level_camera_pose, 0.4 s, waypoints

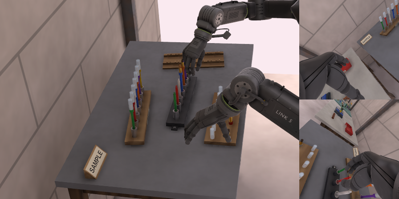R 80 936 1551, -11 99 0, -64 -7 -77, 22, tips 12 22 105, 20 56 105, 5 57 105, -8 34 55, -18 33 50. L 80 812 1006, 0 100 0, 97 0 -22, 81, tips 13 10 103, 18 -89 104, 3 -90 105, -11 -90 102, -24 -88 86. Base. Camera 1929, -5 56 83, 100 9 0
R520734638489599500436493423022t500500500i500500500m500500500r500500500l500500500 L520703502500600500597500478081t500500500i500500500m500500500r500500500l500500500 B500500500

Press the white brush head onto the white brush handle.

R538752603499600499474499404022m500501500r500500499 L520703501500600500597500478081
